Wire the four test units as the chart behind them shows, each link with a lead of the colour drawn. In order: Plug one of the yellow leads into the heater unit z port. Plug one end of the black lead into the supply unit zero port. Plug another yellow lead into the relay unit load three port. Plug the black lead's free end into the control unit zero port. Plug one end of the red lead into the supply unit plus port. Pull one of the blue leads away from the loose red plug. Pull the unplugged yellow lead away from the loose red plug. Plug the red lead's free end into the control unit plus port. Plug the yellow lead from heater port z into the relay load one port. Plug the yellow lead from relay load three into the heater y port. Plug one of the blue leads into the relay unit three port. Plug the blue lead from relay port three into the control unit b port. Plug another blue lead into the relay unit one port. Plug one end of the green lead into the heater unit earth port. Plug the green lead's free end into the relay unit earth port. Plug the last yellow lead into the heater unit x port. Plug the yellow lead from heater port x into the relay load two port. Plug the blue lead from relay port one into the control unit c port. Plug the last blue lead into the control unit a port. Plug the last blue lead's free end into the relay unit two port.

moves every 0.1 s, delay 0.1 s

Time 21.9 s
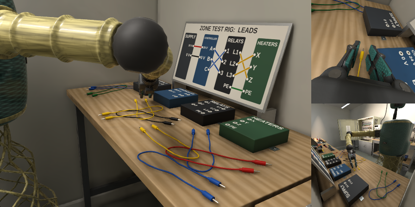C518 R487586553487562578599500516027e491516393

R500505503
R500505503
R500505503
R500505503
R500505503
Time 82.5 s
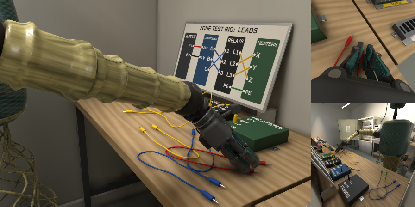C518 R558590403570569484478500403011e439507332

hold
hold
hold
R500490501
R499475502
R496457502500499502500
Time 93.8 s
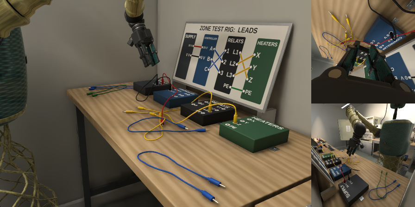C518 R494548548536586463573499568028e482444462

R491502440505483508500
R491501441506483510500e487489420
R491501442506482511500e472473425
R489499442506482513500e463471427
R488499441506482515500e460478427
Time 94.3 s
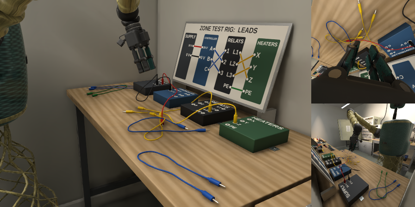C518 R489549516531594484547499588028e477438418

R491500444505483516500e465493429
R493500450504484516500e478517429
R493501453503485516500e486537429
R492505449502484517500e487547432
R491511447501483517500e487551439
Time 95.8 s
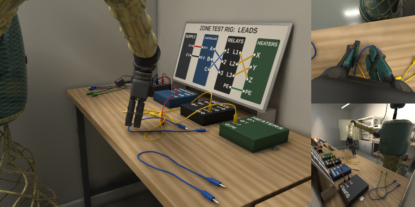C518 R480586464479598499493500600028e466466366

hold
hold
hold
R497503500500508500500
R496506499500515500500
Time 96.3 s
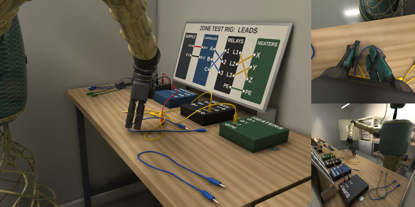C518 R480587465480598499494500600028e467467366

R498509499500512500500
R502509501
R503508502
R502506502
R501504501
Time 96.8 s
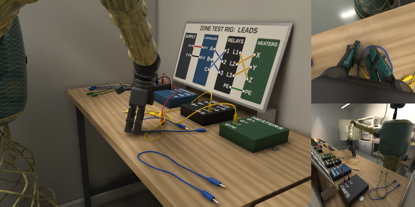C518 R480592465480598502508500600028e467469366

hold
hold
R500501500500500500472
hold
hold
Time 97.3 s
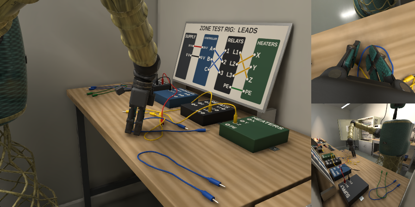C518 R480592464480598501508500600024e468469366

hold
hold
hold
R496488502501500503500
R492475504501501506500
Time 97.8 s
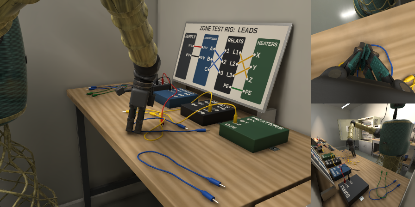C518 R480592465479598502508500600003e468469366

R488464506501503508500
R484458508501504510500
R481457510501506512500
R478459512501508512500
R475462514502511512500
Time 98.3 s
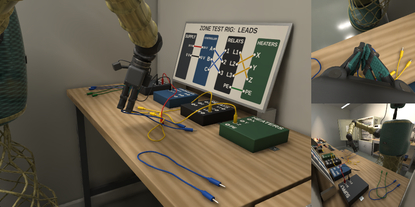C518 R472572469464593506516500599003e463467361

R472464517503513512500
R470469521504516512500
R469476526504518511500
R470487532504521509500e498498499
R471498536504523507500e501495504
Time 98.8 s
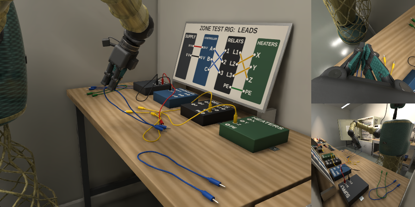C518 R457556480451584524543500590003e458467356

R474508538503523505500
R477515538502522503500
R480521538501521501500
R482525536500519499500
R486525529499515499500
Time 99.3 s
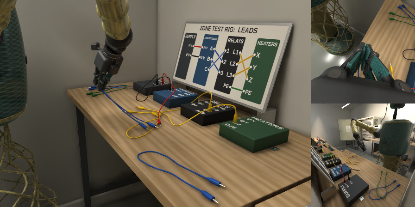C518 R445563500460580544575500567003e463459367

R489523523499511499500
R491521520499509498500
R493520518498508498500
R493518516498507498500
R494518515498506498500
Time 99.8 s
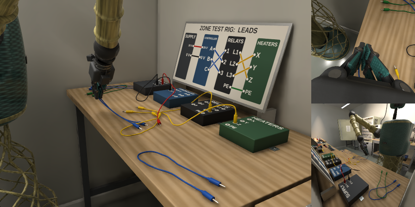C518 R439575511471583548586500552003e472441398

R495517513498506499500
R496518513497505499500
R496518512497504498500
R496518512497504497500e486481584
R496518511497504498500e485487578
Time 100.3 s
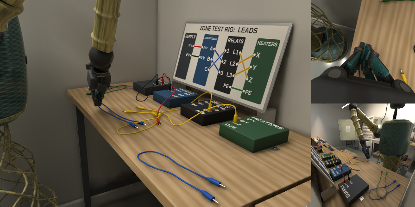C518 R437584518477586546590500544003e471428438

R497516510497503498500e487495563
R498513507497502499525e491499545
R499507503e495500524
Re498500507
hold
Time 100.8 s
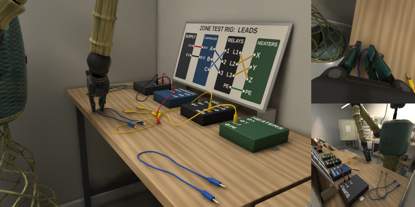C518 R436591522481588543592500540028e466425467

hold
hold
R500499500
R500493500
R499484500e495490480
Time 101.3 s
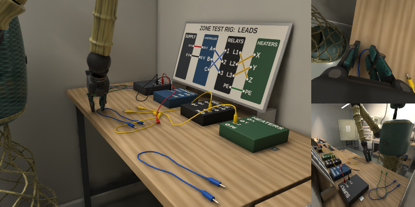C518 R436590522481588543592500540028e466424466

R499474500e492484465
R500469500e493486453
R501475501
R501488501
hold
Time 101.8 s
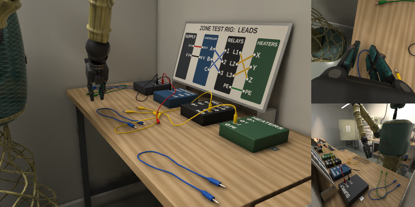C518 R436578522481588543592500540028e462418449

hold
hold
hold
R508499495500495500500
R516499491499490500500
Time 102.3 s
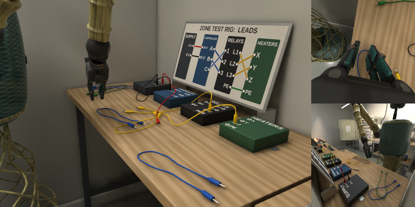C518 R436578522481588543591500541028e462418448

R522501486500487500500e530542427
R524503485500486500500e525543434
R524503487499485500500e518540446
R524503487499482499500e514537455
R526503484499477498500e512537461
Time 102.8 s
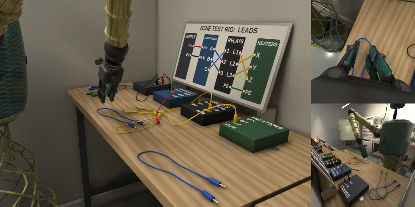C518 R449579515471589536578500563028e475438414

R526504483498473498500e512535473
R523504486498472497500e510526488
R518503490498472496500e508516500
R516502491498471495500e507509507
R515502491498471495500e507506511
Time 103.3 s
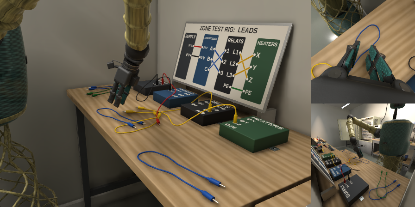C518 R461580507461591516538500593028e481454402

R516502491499472495500e505502511
R517503490499472496500
R518502489499472496500
R523503486500472497500
R534505480500473500500
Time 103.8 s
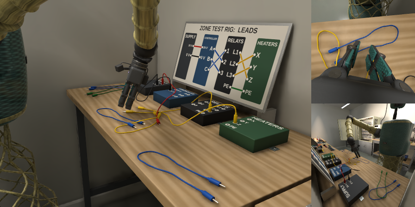C518 R471582501465594495485500599028e484457406

R539506477498477504500e505512497
R538505478497483505500e505511500
R530505483497489505500e505510502
R519504489498493503500
R510503494498496502500
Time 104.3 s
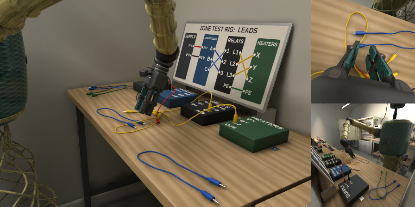C518 R489584490462590481454499589028e486463404

R504502498
R501501500
hold
hold
R501501495501497499500
R501503490501494499500
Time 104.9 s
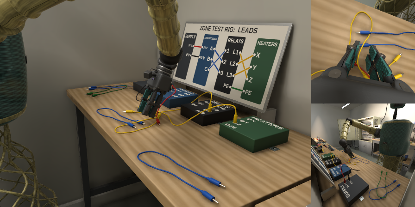C518 R491585489461590478452500588028e487465405

R500506493500495499500
R500508499
R501508502
R501506502
R500504501
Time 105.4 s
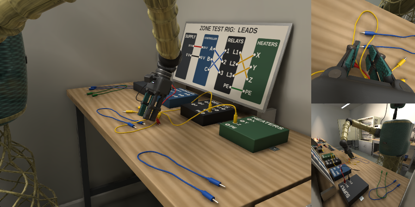C518 R491589486463590477446500584028e487466405

hold
hold
R499500500500500500472
hold
hold
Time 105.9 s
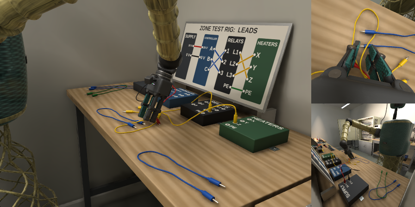C518 R491590486463590477446500584023e488467405

hold
hold
hold
R506491506
R514483512
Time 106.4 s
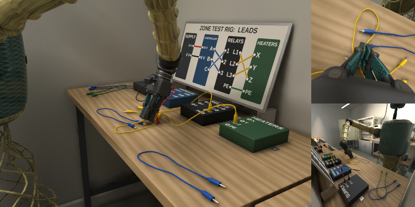C518 R491590486463590477446500584003e488467405

R522480514
R527480511
R531481502
R531482492e497494497
R526482481
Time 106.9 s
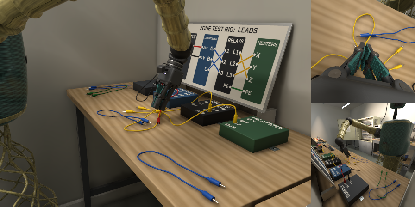C518 R504580491463590477446500584003e488464408

R521482475
R516482470
R512483467
R508485466
R504487465
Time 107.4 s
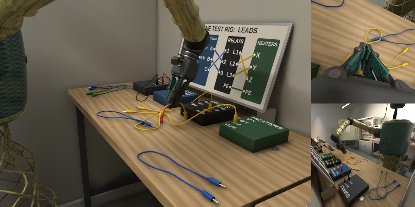C518 R515571477463590477447500585003e483462397

R497493465
R490501465e485502469
R483510469e486505471
R479515473e487508473
R476521479
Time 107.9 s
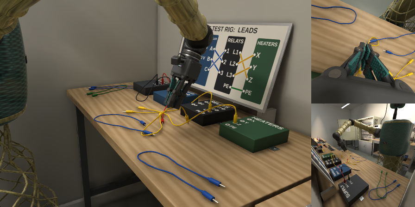C518 R512569458463590477447500584003e475464380

R476524483
R475526487
R474527489
R473526490
R474524490
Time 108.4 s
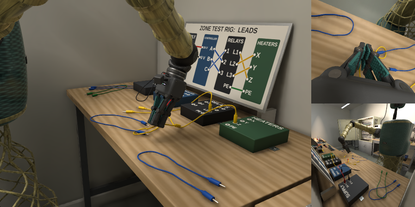C518 R499582449463590477446500584003e471470370

R480517493
R486511495500500500525
R493505499
R498501500
hold
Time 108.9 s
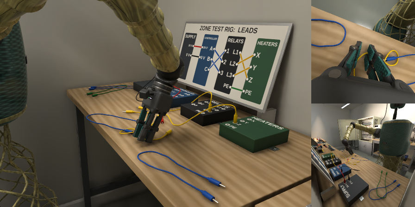C518 R489591446463590477446500584028e470475365

hold
hold
R499499501
R499493501
R500485501
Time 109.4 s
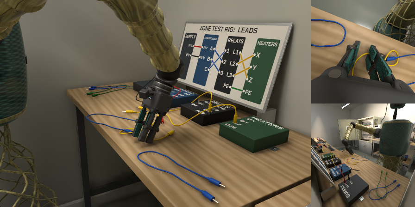C518 R489591446463590477446500584028e469475365

R500475500
R499469500
R498472500
R499480501
R500490500
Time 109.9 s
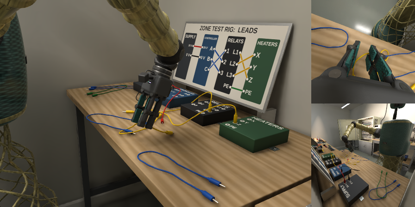C518 R489578446464590477446500584028e465471361

hold
hold
hold
R499487501
R500472502
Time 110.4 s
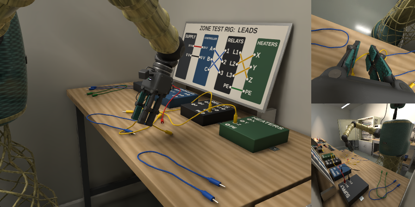C518 R489576445463590477446500584028e464471361

R501457506
R501449510500501500500
R503448514501508498500
R504456515502516497500
R503473512502523496500
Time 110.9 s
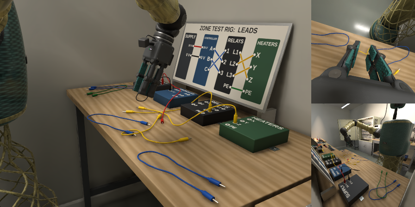C518 R490552450464591481453500588028e459464359

R503489510502527495500
R503498509502528494500
R503500508501528493500
R502500508501528493500
R502500508500528493500e490501491
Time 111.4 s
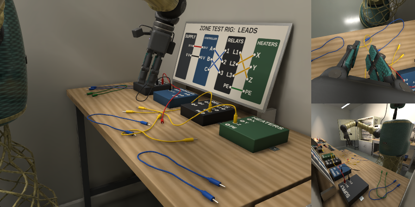C518 R492547455471596500501500600028e453465352

R502501508499527494500
R503500508499527494500
R503501508498528494500
R502501507497528494500
R502500507496528494500
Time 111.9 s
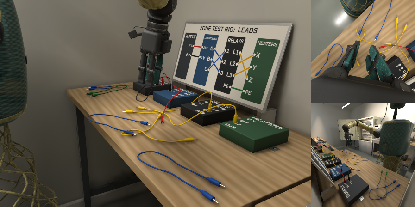C518 R494548459486599509551500586028e449464349

R502500508495528495500
R502500508495528496500
R503500508495527496500
R502500507494527496500
R502501507494528497500
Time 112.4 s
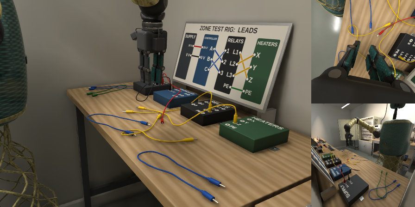C518 R496548463499600503587499549028e449453356

R502500508494528498500
R503500509495528499500
R504501511497528500500
R504502514500529501500
R505501517503528500500
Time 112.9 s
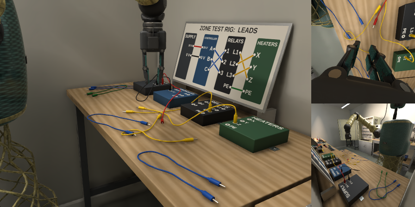C518 R497549468501600494600499499028e452438371

R506501519506528499500
R506502521508528498500
R507502521508527497500
R507501520508527496500
R506500518508527495500
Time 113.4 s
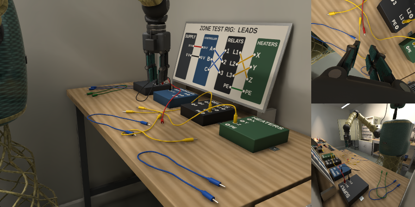C518 R501550478504600505586499449028e454432380

R504500514507527495500
R503500511507527494500
R503500509506527493500
R502500507505527493500
R502500506504527493500
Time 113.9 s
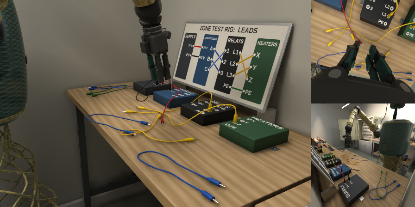C518 R503551485520597511550500413028e451421391

R502500506503527492500
R502500506502528492500
R502500506501528492500
R502501505501528492500
R502501505500527492500
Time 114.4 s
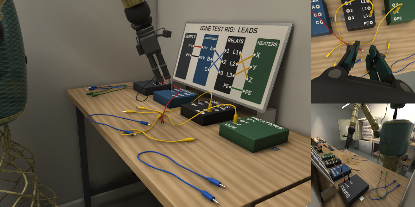C518 R505551488538593500501500400028e442403422

R502500505498528492500
R502500505498528492500
R502500506497528492500
R501501505496528492500
R502501505495527493500
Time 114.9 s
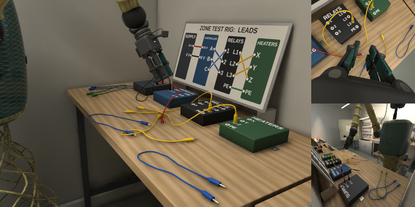C518 R506551490546585475451501413028e437399455

R501501505495527494500
R501500505494527494500
R501500505493527495500
R501500505493528496500
R501501505493528496500
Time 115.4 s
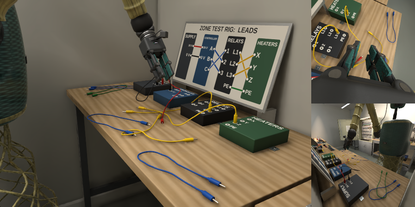C518 R507551493535576445415501448028e437405479

R501502504492527497500
R501504505491527498516
R500516505491526499500
R500531503493524500500
R501547499495517500500
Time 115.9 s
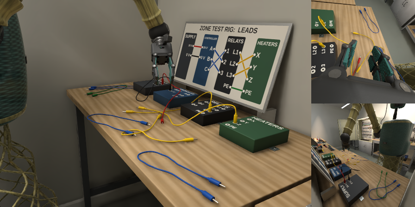C518 R507556495504565424400501495044e447418495

R500556497497508500500
R499553496
R499543498500500500500
R499530499
R499519498
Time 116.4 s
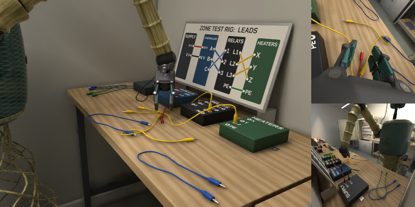C518 R507582494494561421400500507044e461440505

R499508499
R499502500
hold
hold
R498505496500496500484
R496511492500492500500
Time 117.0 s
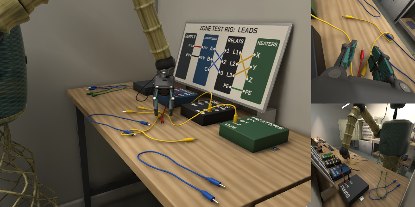C518 R507585494495562421400500507044e462443506

R496512493500493500500
R499508495
R500506497
R499506497
R499506497500500500491
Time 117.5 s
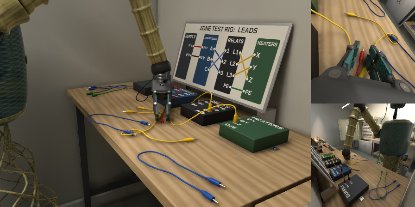C518 R505589491501562421400500499028e462444508

hold
hold
hold
R502505497500500499481
hold
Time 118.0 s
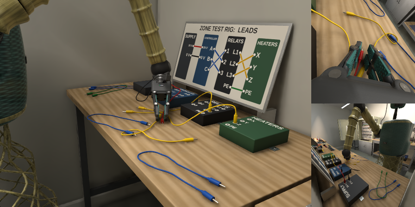C518 R505590491500562421400499499019e462444508

hold
hold
hold
hold
R502492498
R502478498501500498500
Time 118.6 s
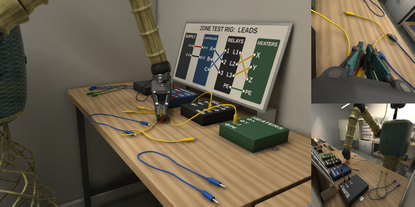C518 R505590491500562421400499499010e463444507

R501459498502499499500
R498445499503499500500
R498437499503499500500
R499437500503499500500
R498437504504499501500
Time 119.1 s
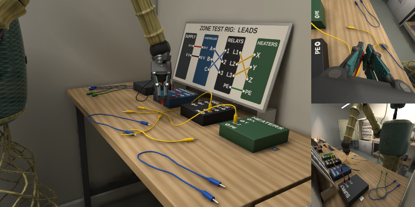C518 R505567490503565424400501497010e453426498

R495438508506499501500
R490441518509498501500
R485447530511496501500
R479456539513496501500
R474464545515496502500
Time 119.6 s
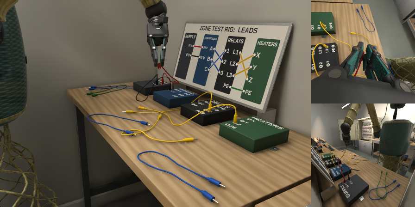C518 R501535498505575434400500492010e436404480

R467468545516495503500
R462470543516495503500
R458471540516495503500
R456472540517495503500
R456476541518495504500e498493462
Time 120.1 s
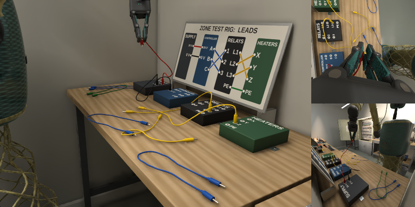C518 R483517521508591458401501483010e423393465

R460484543518495505500e528507454
R476506546519495506500e551521465
R493529549520494507500e554528488
R504544549519494507500e551530505
R510547546518495506500e549533510
